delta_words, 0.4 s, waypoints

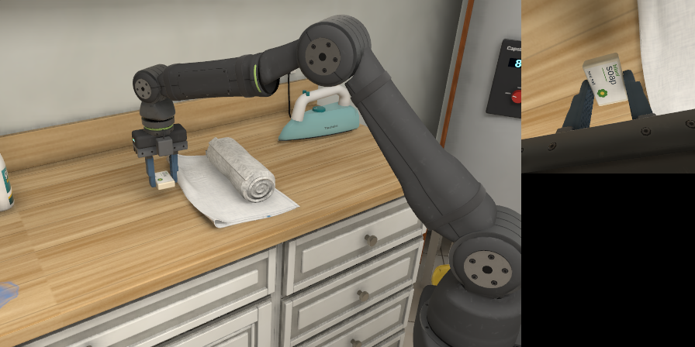R -216 528 987, 0 100 0, 89 0 45, 39. Camera 595, 1 46 89, 100 -1 0

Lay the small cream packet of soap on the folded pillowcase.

R right 78 down 12 away 43 ccw 2 close 4
